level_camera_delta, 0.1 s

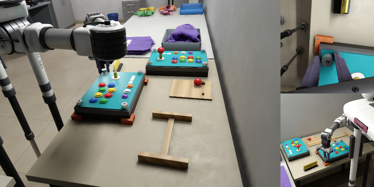R -200 411 899, 1 100 -1, 99 -1 16, 28. Base. Camera 480, -4 52 85, 100 7 0

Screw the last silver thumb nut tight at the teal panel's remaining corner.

R500500500501444501500 B500500500
